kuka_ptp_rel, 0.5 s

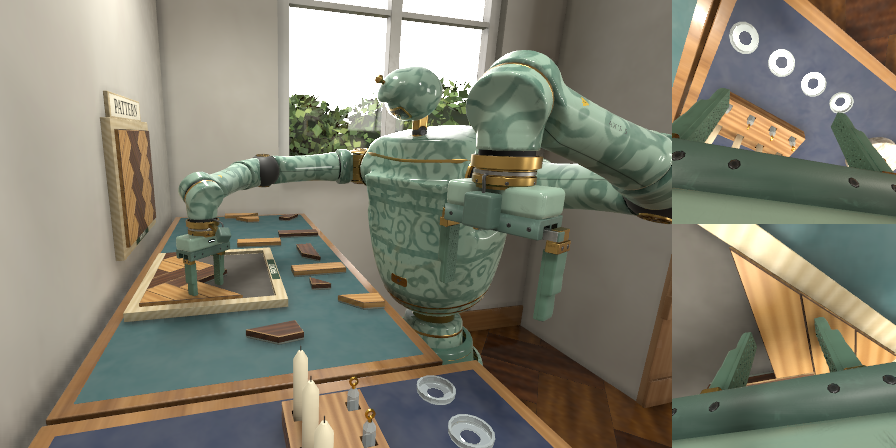R joints 102 19 -95 63 -120 101 -102, 637 -135 44, 0 1 -100, 91 42 0, 64. L joints 120 73 -86 94 151 -141 77, 482 456 213, -1 0 -100, 0 100 0, 110. Torso joints 213. Base. Camera 864 680 378, -57 -79 -23, -82 58 3

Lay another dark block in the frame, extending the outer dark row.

R: PTP_REL {A1 4.29, A2 -3.79, A3 -0.70, A4 2.19, A5 2.02, A6 2.92, A7 -6.41}
